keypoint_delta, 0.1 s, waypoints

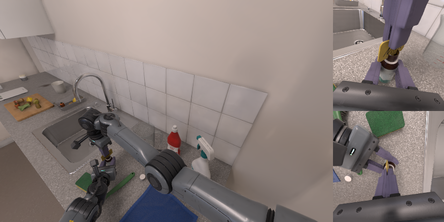R -295 566 421, 0 100 0, -83 0 55, 1. L -295 639 426, -15 35 93, 99 0 16, 34. Base. Camera 693, 0 60 80, 100 0 0

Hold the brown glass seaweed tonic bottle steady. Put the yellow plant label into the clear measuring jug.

R499486500496501504504500499 L499511499468508492536508503 B501500500
